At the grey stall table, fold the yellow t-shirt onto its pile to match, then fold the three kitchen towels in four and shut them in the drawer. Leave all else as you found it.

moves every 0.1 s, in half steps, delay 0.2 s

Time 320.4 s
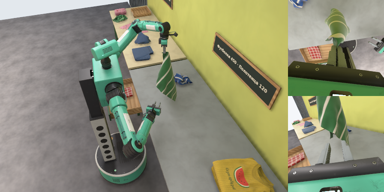C543 R512807555536509593593499464029e466771422 L529732621500600500489500401002e470702694

B528455500
B526459500
B523464500
B520468500
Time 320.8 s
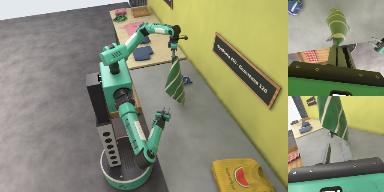C543 R529807539536509593593499464029e483771406 L546732606500600500489500401002e487702677

B517472500
B515477500
B512482500
B508488500
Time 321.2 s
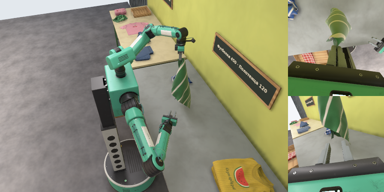C543 R540807528536509593593499464029e495771394 L557732595500600500489500401002e499702666

B504492500
hold
hold
hold
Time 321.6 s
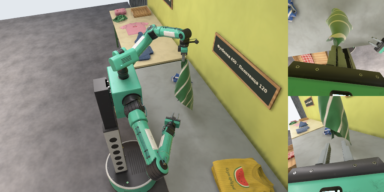C543 R544807524536509593593500464029e500771390 L561732591500600500489500401002e504702662

hold
hold
hold
hold
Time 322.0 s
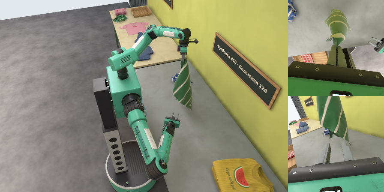C543 R544807524536509593593499464029e500771389 L561732591500600500489500401002e504702661

hold
hold
hold
hold
